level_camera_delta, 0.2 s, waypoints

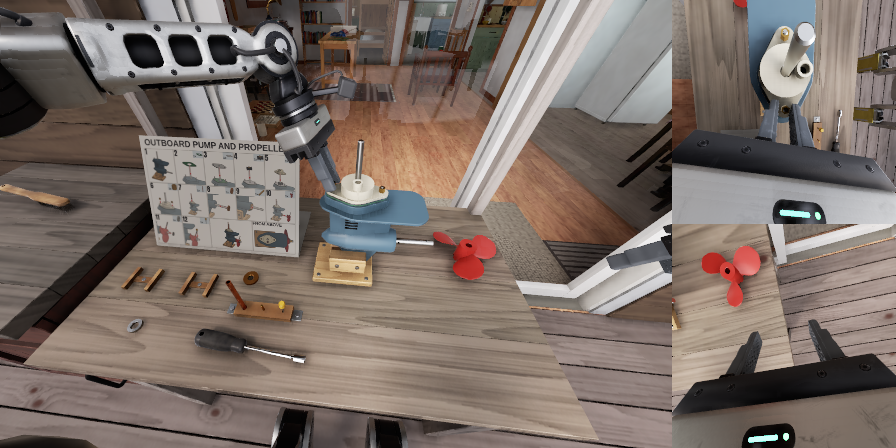R 466 278 196, 3 94 34, 100 0 -9, 66. L -9 243 360, 39 91 -13, -31 -1 -95, 16. Base. Head 5 45. Camera 510, 0 71 71, 100 0 0

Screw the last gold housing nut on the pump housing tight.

R500500499 L500500499505490522500 B500500500
